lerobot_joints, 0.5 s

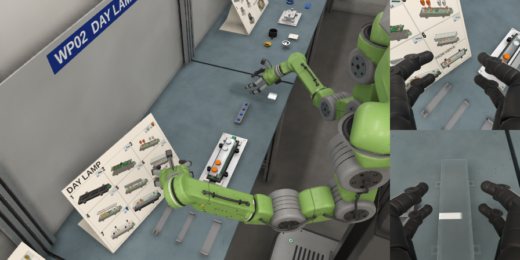R joints 50 -16 58 52 60 -77 54, 523 -502 68, 73 0 -68, 0 -100 0, 71, tips 18 -44 147, 18 43 147, -18 44 147, -18 -43 147. L joints 24 -10 67 60 89 -120 72, 587 217 240, 48 -59 -65, -77 -63 0, 60, tips 18 38 147, 18 -38 147, -18 -38 146, -18 38 146. Torso joints 781. Base. Camera 196 787 1172, 31 -60 -74, -91 -41 -5
{"right_j1.pos": 49.7, "right_j2.pos": -16.5, "right_j3.pos": 58.3, "right_j4.pos": 52.2, "right_j5.pos": 59.6, "right_j6.pos": -76.6, "right_j7.pos": 54.3, "right_grip.pos": 56, "right_thumb_x.pos": 18.4, "right_thumb_y.pos": -43.8, "right_thumb_z.pos": 146.9, "right_index_x.pos": 18.4, "right_index_y.pos": 43.4, "right_index_z.pos": 146.9, "right_middle_x.pos": -18.4, "right_middle_y.pos": 43.6, "right_middle_z.pos": 146.7, "right_ring_x.pos": -18.4, "right_ring_y.pos": -43.5, "right_ring_z.pos": 146.9, "left_j1.pos": 23.8, "left_j2.pos": -9.7, "left_j3.pos": 67.3, "left_j4.pos": 60.4, "left_j5.pos": 88.7, "left_j6.pos": -119.8, "left_j7.pos": 71.8, "left_grip.pos": 47, "left_thumb_x.pos": 18.4, "left_thumb_y.pos": 37.9, "left_thumb_z.pos": 146.6, "left_index_x.pos": 18.4, "left_index_y.pos": -37.7, "left_index_z.pos": 146.9, "left_middle_x.pos": -18.4, "left_middle_y.pos": -38.0, "left_middle_z.pos": 146.5, "left_ring_x.pos": -18.4, "left_ring_y.pos": 37.9, "left_ring_z.pos": 146.5, "t1.pos": 780.6, "forward.pos": 0.0, "left.pos": 0.0, "turn_left.pos": 0.0}

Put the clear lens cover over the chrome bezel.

{"right_j1.pos": 49.4, "right_j2.pos": -15.8, "right_j3.pos": 56.7, "right_j4.pos": 49.8, "right_j5.pos": 59.0, "right_j6.pos": -72.8, "right_j7.pos": 51.1, "right_grip.pos": 56, "right_thumb_x.pos": 18.4, "right_thumb_y.pos": -43.9, "right_thumb_z.pos": 147.0, "right_index_x.pos": 18.4, "right_index_y.pos": 43.6, "right_index_z.pos": 146.9, "right_middle_x.pos": -18.4, "right_middle_y.pos": 43.9, "right_middle_z.pos": 146.7, "right_ring_x.pos": -18.4, "right_ring_y.pos": -43.7, "right_ring_z.pos": 147.0, "left_j1.pos": 23.7, "left_j2.pos": -10.1, "left_j3.pos": 67.3, "left_j4.pos": 60.0, "left_j5.pos": 88.1, "left_j6.pos": -118.9, "left_j7.pos": 70.6, "left_grip.pos": 48, "left_thumb_x.pos": 18.4, "left_thumb_y.pos": 38.4, "left_thumb_z.pos": 146.6, "left_index_x.pos": 18.4, "left_index_y.pos": -37.4, "left_index_z.pos": 146.9, "left_middle_x.pos": -18.4, "left_middle_y.pos": -38.3, "left_middle_z.pos": 146.5, "left_ring_x.pos": -18.4, "left_ring_y.pos": 37.6, "left_ring_z.pos": 146.5, "t1.pos": 786.0, "forward.pos": -0.1, "left.pos": 0.1, "turn_left.pos": 0.0}
